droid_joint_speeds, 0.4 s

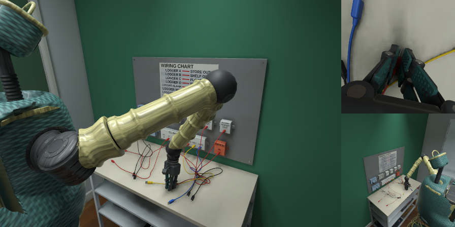R joints 119 38 23 122 -83 -38 -99, 551 -256 21, -11 4 -99, 30 95 0, 11. Torso joints 709. Camera -180 -747 766, 79 52 -34, 54 -84 -2

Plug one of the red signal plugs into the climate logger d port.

[0.00, 0.00, 0.00, 0.00, 0.00, 0.00, 0.00, 0.75, 0.000]
